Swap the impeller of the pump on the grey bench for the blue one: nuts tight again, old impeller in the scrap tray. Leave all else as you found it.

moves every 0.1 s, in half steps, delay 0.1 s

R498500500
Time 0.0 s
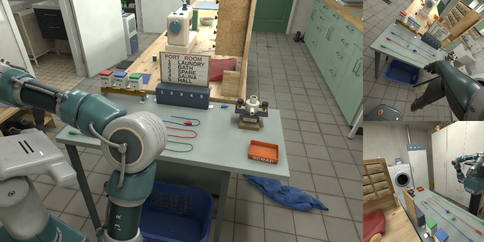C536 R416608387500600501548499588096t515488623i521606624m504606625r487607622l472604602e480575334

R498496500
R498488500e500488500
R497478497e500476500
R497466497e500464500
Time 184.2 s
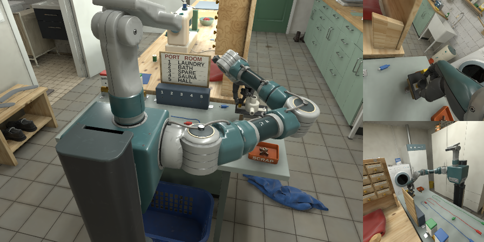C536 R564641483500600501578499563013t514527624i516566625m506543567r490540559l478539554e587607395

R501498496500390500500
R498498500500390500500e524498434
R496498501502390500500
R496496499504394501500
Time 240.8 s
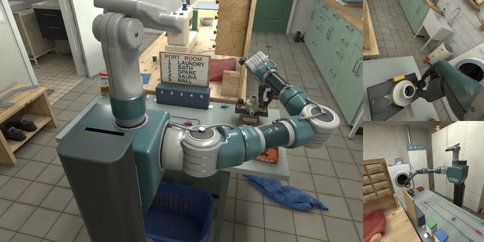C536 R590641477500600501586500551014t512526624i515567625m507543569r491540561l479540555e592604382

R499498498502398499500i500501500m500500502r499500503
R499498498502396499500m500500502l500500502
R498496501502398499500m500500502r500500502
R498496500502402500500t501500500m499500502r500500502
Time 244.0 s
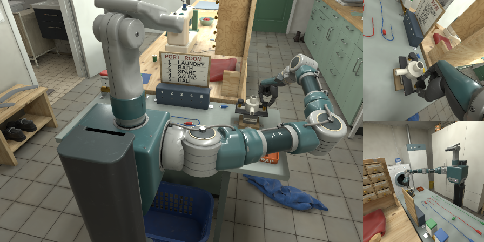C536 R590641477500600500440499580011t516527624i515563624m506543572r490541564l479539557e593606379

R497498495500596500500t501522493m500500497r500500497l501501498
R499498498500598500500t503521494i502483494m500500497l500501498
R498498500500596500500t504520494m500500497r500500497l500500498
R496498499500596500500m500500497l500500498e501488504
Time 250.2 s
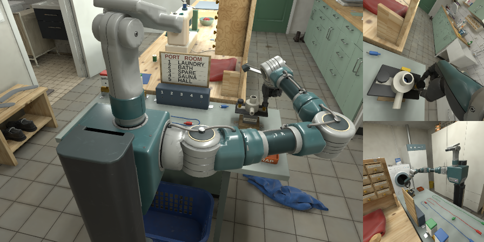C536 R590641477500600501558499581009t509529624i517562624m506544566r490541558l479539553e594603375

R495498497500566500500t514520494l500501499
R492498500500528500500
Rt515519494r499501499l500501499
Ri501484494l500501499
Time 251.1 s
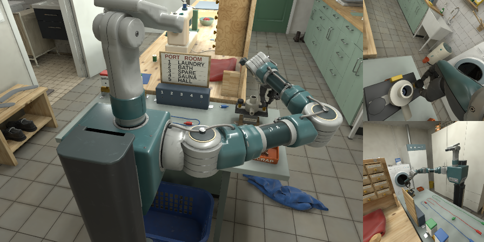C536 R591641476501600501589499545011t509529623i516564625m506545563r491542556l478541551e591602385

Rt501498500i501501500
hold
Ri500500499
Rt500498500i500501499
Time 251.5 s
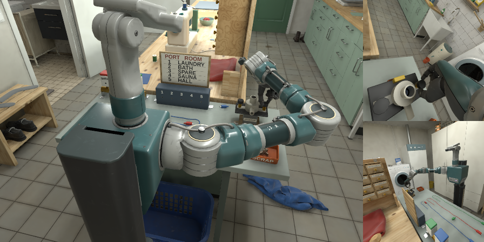C536 R590641477500600501589499546014t510527623i517566625m506545563r491542556l478541552e591602385

R496486499t502495501i499505500m500499505r499499502l501500502
R497472497t503496501i498506501m500499506r499498506l501498503
R497466495500492500500t504492501i499509501m500500506r500499505l501499505
R496470491500482500500m500500506l500499503
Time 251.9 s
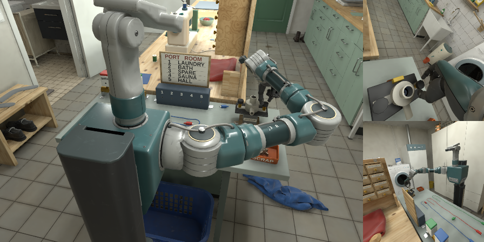C536 R590637477500600501589499546020t512522624i515572625m506544568r490540560l478540554e591601385

R495470485502472500500m500500505r500500502l500500502
R493468478502464500500t501498500m500500504r500500502l500500502e511488455
R492468471500460500500
R491468469500460500500r500500502l501500502
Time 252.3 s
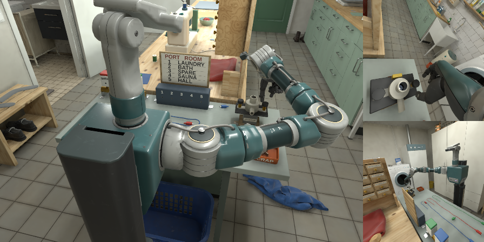C536 R589632474500600501577499564028t514517625i516577625m506544574r490541563l478539557e594599377

R491470469500462500500i499500500r500500502
R491472469500462498500
R489472469500460498500r500500502l500500501
R489472469502460500500
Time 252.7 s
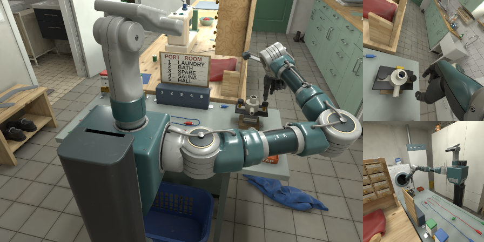C536 R588626467501600501557499582029t515517625i515577625m506544574r490541565l479539559e595600368

R491474467502462500500
R491476469500466500500
R491480475500472500500
R492486484500480500500e501494480
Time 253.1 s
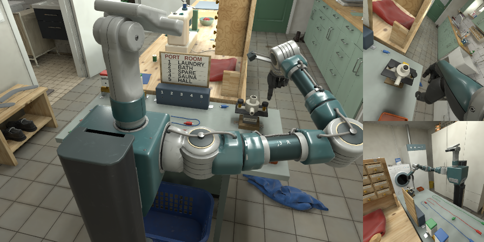C536 R587621461500600501534499594029t515517625i515577625m506544574r490541566l479539560e596600361

R496492489500488500500
hold
hold
hold
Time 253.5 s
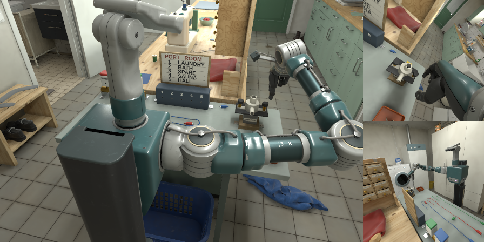C536 R586620460500600501526499596029t515517625i515577625m506544574r490541566l479539560e596599359

hold
hold
hold
hold
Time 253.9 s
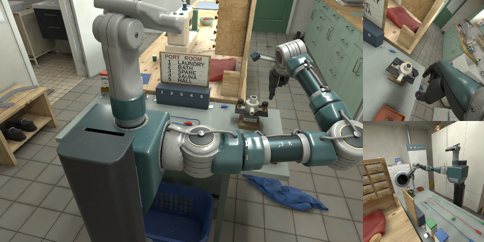C536 R586620460500600501526499596029t515517625i515577625m506544574r490541566l479539560e596599359

hold
hold
hold
hold
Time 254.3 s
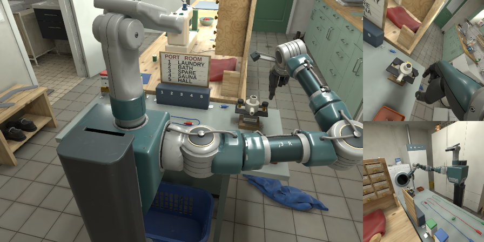C536 R586620460500600501526499596029t515517625i515577625m506544574r490541566l479539560e596599359

done
